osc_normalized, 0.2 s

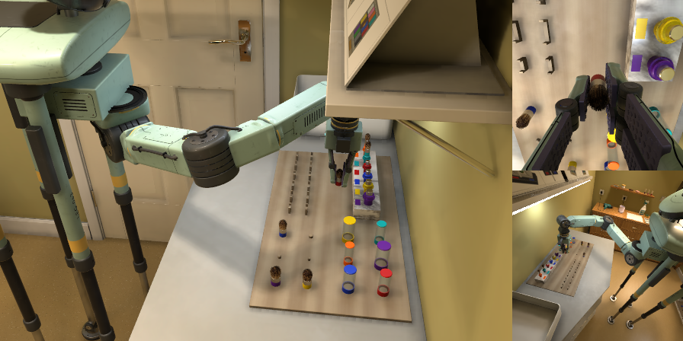R 753 36 123, -1 0 -100, 100 2 -1, 15. Base. Camera 735 -1012 868, -15 81 -57, 99 16 -3

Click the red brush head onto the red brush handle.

[0.157, 0.281, 0.000, 0.000, 0.000, 0.000, 0.86, 0.000, 0.000, 0.000]
